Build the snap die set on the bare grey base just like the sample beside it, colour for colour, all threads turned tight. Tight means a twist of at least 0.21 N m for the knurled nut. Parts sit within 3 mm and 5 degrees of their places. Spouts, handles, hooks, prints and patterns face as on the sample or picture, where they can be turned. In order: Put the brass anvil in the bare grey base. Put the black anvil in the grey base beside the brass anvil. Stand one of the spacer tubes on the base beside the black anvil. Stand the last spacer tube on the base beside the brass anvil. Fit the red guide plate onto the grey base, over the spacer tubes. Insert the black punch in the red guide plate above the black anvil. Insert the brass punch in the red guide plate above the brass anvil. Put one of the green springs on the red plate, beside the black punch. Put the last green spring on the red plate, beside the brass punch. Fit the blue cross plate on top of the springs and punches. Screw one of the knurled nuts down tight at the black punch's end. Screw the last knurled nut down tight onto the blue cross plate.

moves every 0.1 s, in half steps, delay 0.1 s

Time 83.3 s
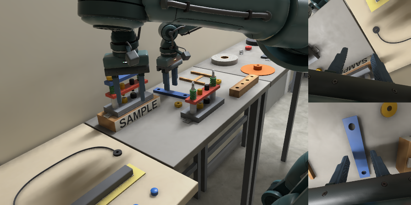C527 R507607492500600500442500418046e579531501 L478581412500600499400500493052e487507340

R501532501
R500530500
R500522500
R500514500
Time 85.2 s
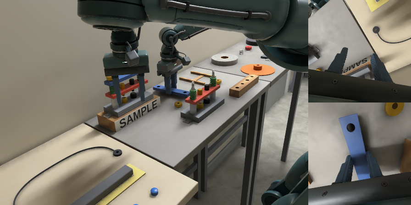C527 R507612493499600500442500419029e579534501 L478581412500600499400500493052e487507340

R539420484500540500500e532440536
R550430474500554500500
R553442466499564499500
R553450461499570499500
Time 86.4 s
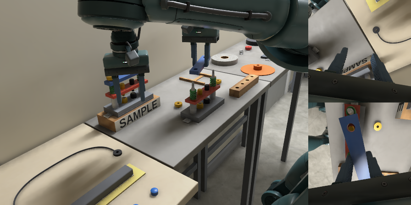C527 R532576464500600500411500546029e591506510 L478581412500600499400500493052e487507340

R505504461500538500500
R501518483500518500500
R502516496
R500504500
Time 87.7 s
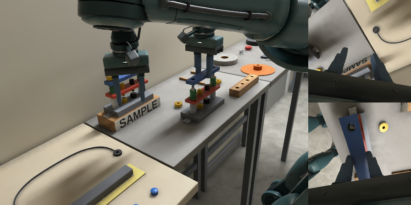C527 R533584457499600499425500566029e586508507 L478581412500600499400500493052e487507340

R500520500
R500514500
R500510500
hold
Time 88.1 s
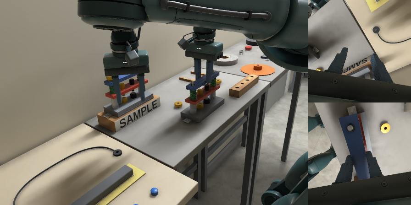C527 R533589457499600499425500566029e586511507 L478581412500600499400500493052e487507340

hold
hold
R500500500500500500512
hold
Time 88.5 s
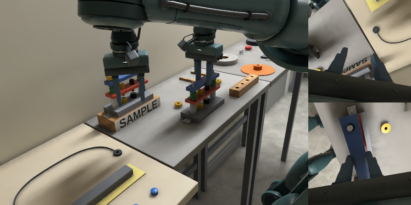C527 R533589457499600499425500566029e585511507 L478581412500600499400500493052e487507340

hold
hold
hold
hold
R500486500
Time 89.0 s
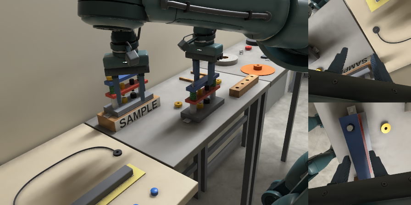C527 R533589457499600499425500566041e585511507 L478581412500600499400500493052e487507340

R501466501500500500503
R506442513500492500500
R513430529500480500500
R525452555500462500500
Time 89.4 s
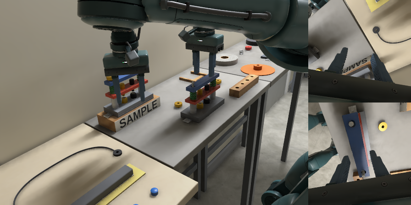C527 R534580459499600499422500563044e588508508 L478581412500600499400500493052e487507340

R535488578500448500500e564496539
R539520589500442500500
R538534587501440501500
R538542584501440499500
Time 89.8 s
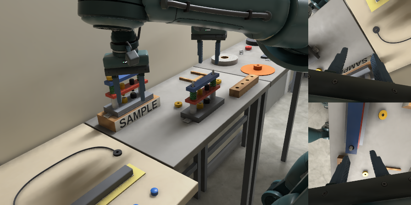C527 R541579476499600499404499529044e601507516 L478581412500600499400500493052e487507340

R538544584501442499500
R538542584500442500500
R538542584500442500500
R538544584501442501500e559520515
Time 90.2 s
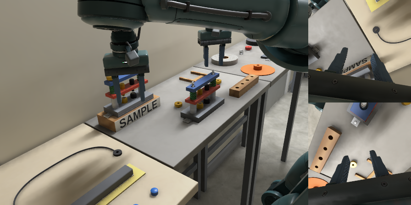C527 R549588494499600499401499486044e615513522 L478581412500600499400500493052e487507340

R537548580501444501500e549518510
R532554568501452499500
R523560552501464499500
R511552530500478500500
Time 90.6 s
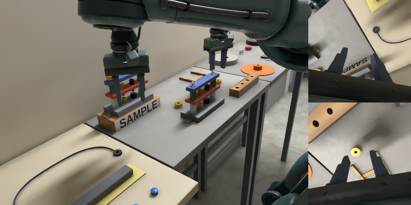C527 R556599510499600500413499450044e625518525 L478581412500600499400500493052e487507340

R505536512
R501518501
hold
hold
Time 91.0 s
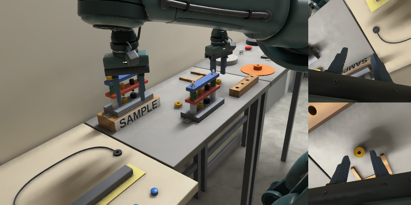C527 R557606513499600500417499445044e626522525 L478581412500600499400500493052e487507340

hold
hold
R500512500
R501526501
R501534501
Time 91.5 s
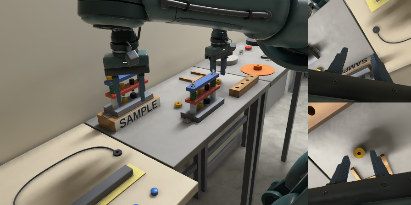C527 R557608513499600500417499445044e626523525 L478581412500600499400500493052e487507340

R500534500
R500526500
R500516500
hold
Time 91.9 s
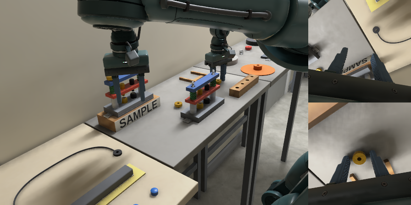C527 R557614513499600500417499445044e625526525 L478581412500600499400500493052e487507340

hold
hold
R500500500500500500460
R500500500500500500460
R500500500500500500460
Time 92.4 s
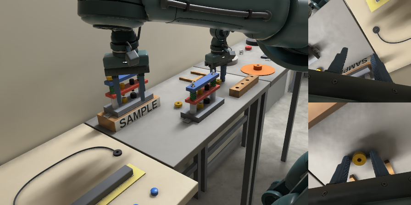C527 R557614513499600500417499445042e624527525 L478581412500600499400500493052e487507340

R500500500500500500467
hold
hold
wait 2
R500486500
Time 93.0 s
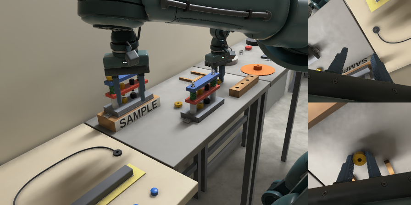C527 R557614513499600500417499445027e624527525 L478581412500600499400500493052e487507340

R497468497500496500500
R493446480500486500500
R487430461500474500500
R480426445500462500500e480460496
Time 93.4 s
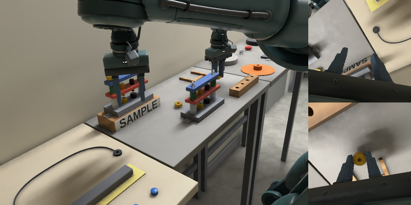C527 R556606510499600500421499439027e625524525 L478581412500600499400500493052e487507340

R478432434500456500500
R477438429500452500500
R476438428500452500500
R477436429500452500500
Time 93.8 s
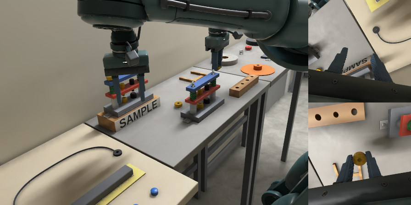C527 R552591496499600500445499416027e620516524 L478581412500600499400500493052e486507340

R477438429500450500500
R476438428500450500500
R476438428500452500500
R476448431500454500500e450468475
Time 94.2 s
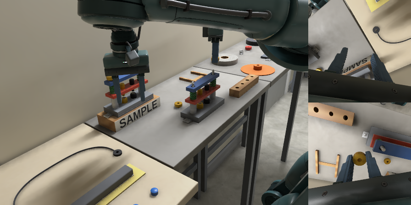C527 R547578480499600500480500402027e611510520 L478581412500600499400500493052e486507340

R479462438500458500500
R485488460499472499500
R494512481499488499500
hold
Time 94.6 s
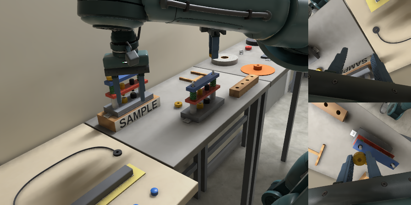C527 R543572469500600500505500400027e602505516 L478581412500600499400500493052e486507340

R500506500
hold
hold
R501520499
R501538499
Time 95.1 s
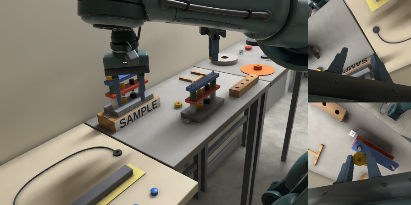C527 R543573469500600500506500400027e601506515 L478581412500600499400500493052e486507340

R501540499
R500530500501500501500
R500520500
R500514500
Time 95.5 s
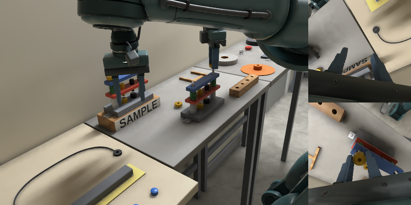C527 R543581468500600500506500400027e600510516 L478581412500600499400500493052e486507340

R500512500
R500512500
R500510500
R500510500
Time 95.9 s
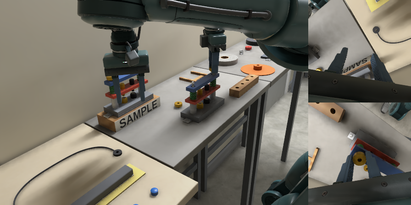C527 R543584468499600500506500400027e599512516 L478581412500600499400500493052e487507340

hold
hold
R499502499500522500500
R500500497500550500500e499494499
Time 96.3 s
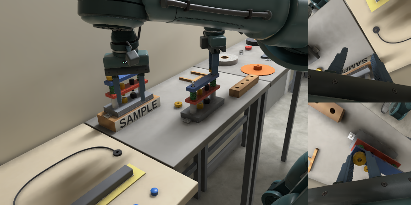C527 R543585469499600501506501400027e599512516 L478581412500600499400500493052e487507340

R500500497499580501500
R500500497499600501500 L500500500
R500500497500612500500e497490497
R500500497499614499500
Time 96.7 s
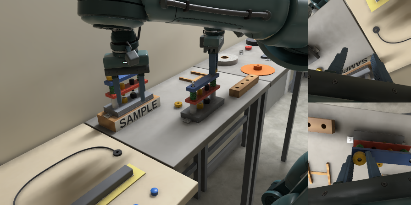C527 R543585469499600501454500411027e599511516 L478581412500600499400500493052e486507340

R500500497499614501500
R500500497499614501500e501490499
R500500497499614501500
R500500497499614501500
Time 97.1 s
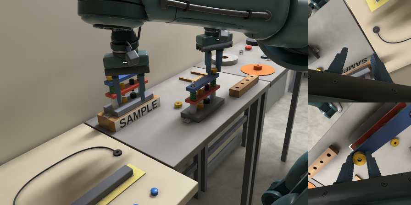C527 R543585469499600501403499476027e599509515 L478581412500600499400500493052e486507340

R500500497499614501500
R499500499499616501500e499486496
R499500499499614501500
R499500499500614500500
